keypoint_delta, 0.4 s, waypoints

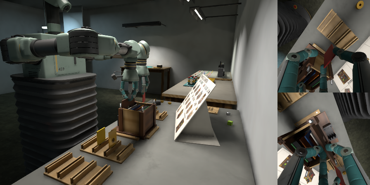R -46 224 867, -4 100 2, -10 -2 99, 1, tips 0 -8 145, 10 6 146, -5 1 145. L 14 215 1011, 0 100 0, 71 0 71, 47, tips 0 34 146, 21 -12 144, -30 -19 147. Base. Camera 387, 0 22 98, 100 -1 0

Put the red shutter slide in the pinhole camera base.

R499537501502500503503500494t500504498i493496497m506497497 L500500501490500489510500510t500493498i499501500m507510497 B500500500
